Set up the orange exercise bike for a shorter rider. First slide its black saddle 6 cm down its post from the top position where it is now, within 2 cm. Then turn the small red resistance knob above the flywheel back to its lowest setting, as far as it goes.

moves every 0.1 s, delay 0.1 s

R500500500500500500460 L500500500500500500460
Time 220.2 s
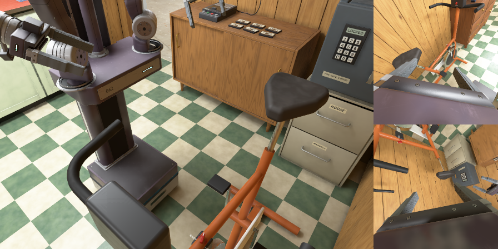C542 R441577396588546508491500600110e394535452 L522585484519563424409540511110e447535532

R502501499499500501460 L505501498501499500460
R506502498497499503460 L512502494502499499460
R511504496494498505460 L523505488503498498460
R517507494492497507460 L534508482505496498460
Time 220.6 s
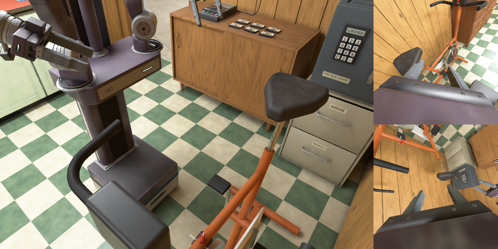C542 R442578396587549508489503599070e395534452 L525586482520564426409541511061e448534532

R521510491490496509465 L541511478506495497460
R524512489488495511500 L545513476506495496468
R526515488487496511500 L546515475506495496500
R527516487487496511500 L546516475506495496500
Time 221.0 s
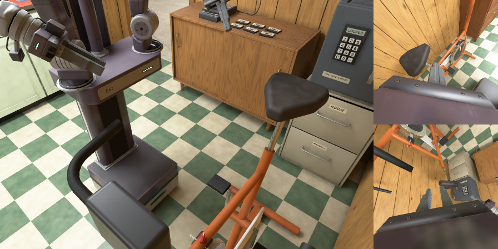C542 R452583392579561505482516597026e396534452 L543591473527570433410543509000e461534532

R527518486487496511500 L545517476506494496500
R527519485487496511500 L545519476506494496500
R528520485487496511500 L544520476505495496500
R528522484487495511500 L544521477505495496500
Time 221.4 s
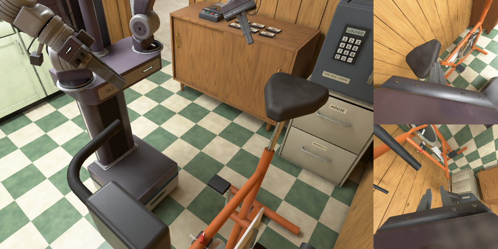C542 R464591386568574497472530591026e399535449 L562599462534574442412546507000e477537525

R528523484487495511500 L543523478506494496500
R528524483487496511500 L542524478506494496500
R528525483487496511500 L541526478506495496500
R527525483487496511500 L540528479507494496500
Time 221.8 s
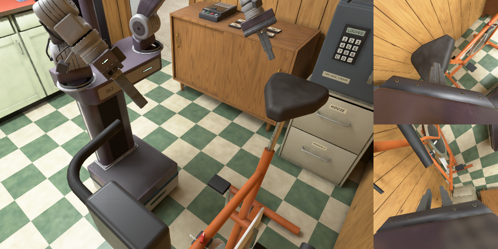C542 R476601379555582487459540582026e406537443 L580610453541578452413549505000e493546515

R525524484488496510500 L536528482507494495500
R522521486489496508500 L531527485506494495500
R516517489491497506500 L523522489505495496500
R511512493494498505500 L515517494504497497500
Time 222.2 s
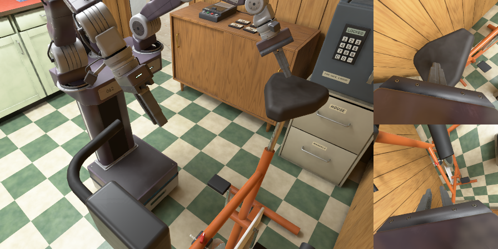C542 R487611372545586477448546572026e415541437 L594622445548580464415553504000e505561504

R505506496496499503500 L508510498503498498500
hold
R499500500
hold
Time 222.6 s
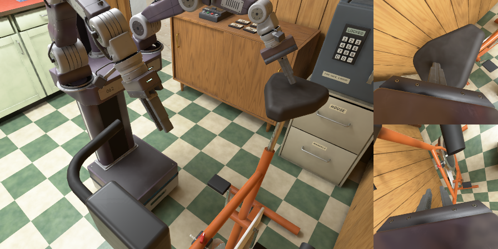C542 R489613370542587473446548569026e419542436 L598626444551580468416555504000e509568500

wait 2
R499499501
R498499501
R497499501 L498498501
hold
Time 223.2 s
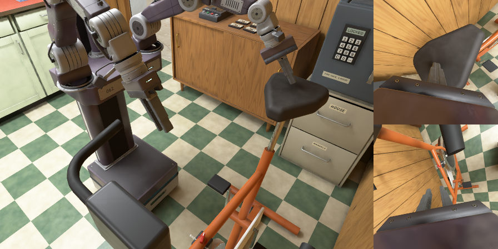C542 R489614370542587473446548569026e419542436 L598626444551580468416555504000e509568500

hold
hold
L498505499
L496512498
L495520496
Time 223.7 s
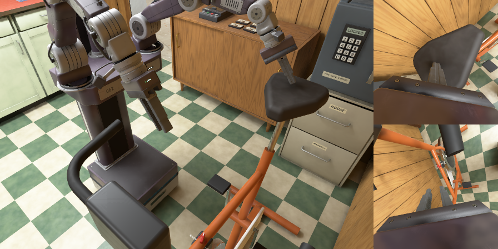C542 R489614370542587473446548569026e419542436 L597626444551580468416555504000e508568500

L493526494
L491538492
R502501498 L491540491
L493529494
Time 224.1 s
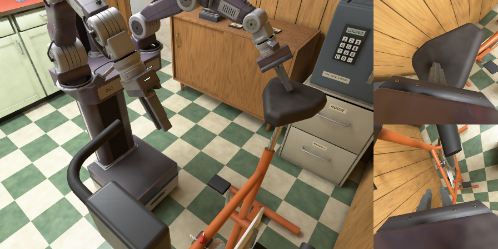C542 R489613371542587473446548569026e419542436 L596634442553579467418557504000e508569498

L495521496
L496514497
L497509499
hold
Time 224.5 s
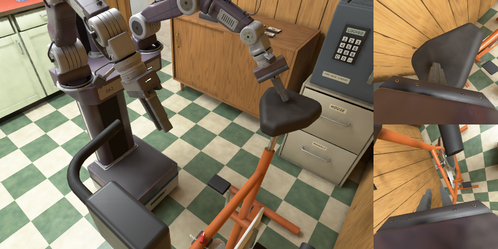C542 R489613370542587473446548569026e419542435 L594642440552579468417556504000e508571497

R499499500 L498504500
R500500500 L498503500
R504504497498500502500 L496495501
R509510493496498504500 L493486503
R515518489492497507500 L484475510501500503500
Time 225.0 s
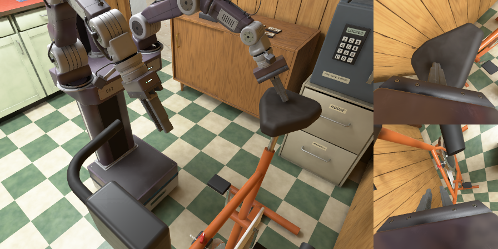C542 R490614370541587472445548569026e420543435 L593642440551580468417555504000e508570497

R520524485489496510500 L473471519503500505540
R523528482487495511500 L464473526504500506540
R524531481486495511500 L458479530504500508540
R523532480485495512500 L454485532505500509540
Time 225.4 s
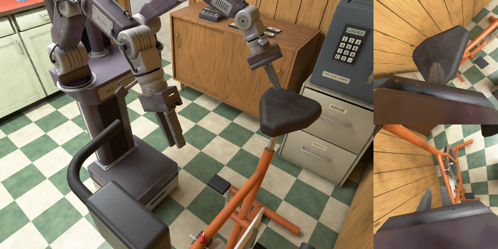C542 R498624363531587462435548559026e430550430 L584632446547583470414551506000e501558502

R522532480485495512500 L453488533506500509540
R519532480485495511500 L452491533506501509540
R516531481485495511500 L452492532505501509540
R513528483487495511500 L456494530505500508500
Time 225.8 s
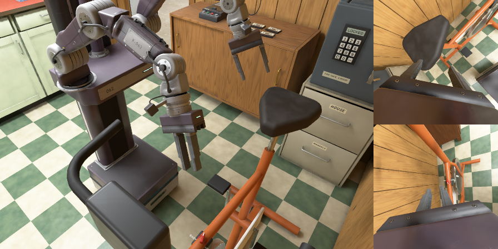C542 R507638355519583447423546544026e444564427 L565626459537590476409540509080e489545510

R510524486488495509500 L462496526505500507500
R507518489491497507500 L471498520504500506500
R504512493493498505500 L479498514502500505500
R501505496 L489499507
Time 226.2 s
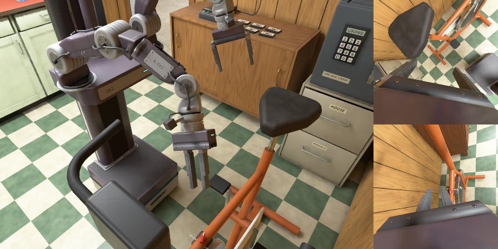C542 R512649349512575435414541532026e452578425 L549625470528594481406531511110e479539517

R500501499 L496499503501500501500
hold
hold
L498500500
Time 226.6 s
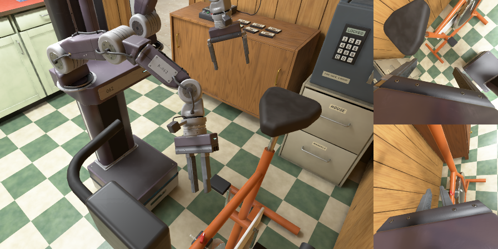C542 R513650348511573433413540530026e454580425 L547624472526595482405529512110e478539518

R499502500e500503500 L498503500e501504499
R499507500e500508500 L499507500e501509499
R499514501e500515500 L500513501e501515499
R499519501e500519500 L499519501e501520499
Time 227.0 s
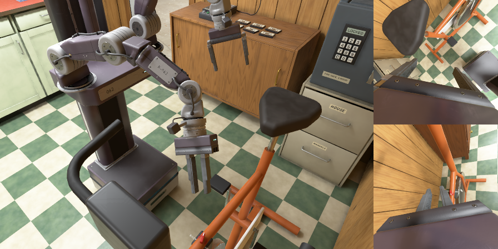C542 R513652348511573433413540530026e454582425 L546626472526595482405528512110e478540518

R499523501e500523499 L499524501e502522499
R499524500e501524499 L499525500e502522499
R499522500e500523499 L499522500e501521499
R499520500e500521500 L499520500e501521499
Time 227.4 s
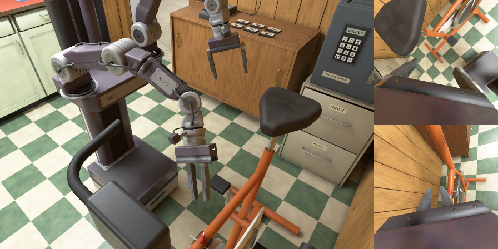C542 R513662348511573433413540530026e454591425 L546636472526595482405528512110e479549518

R499519501e500521500 L499519501e501521499
R499519501e500521500 L499519501e501521500
R499519501e500521500 L499519501e501521500
R499520500e500521500 L499520500e501521499
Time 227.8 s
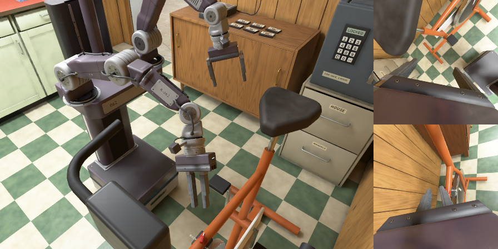C542 R513672348511573433413540530026e454602425 L546646472526595482405528512110e479560518

R499519500e500521500 L499519500e501521499
R499519500e500521500 L499519500e501521499
R499519501e500521500 L499519501e501521500
R499519501e500521500 L499519501e501521500
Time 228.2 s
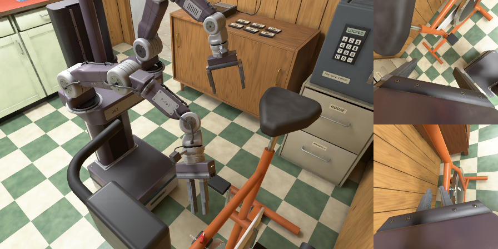C542 R513680348511573433413540530026e454608425 L546654472526595482405528512110e479566517

R499519501e500521500 L499519501e501521500
R499519500e500521500 L499519500e501521499
R499519500e500521500 L499520500e501521499
R499519500e500521500 L499519500e501521499
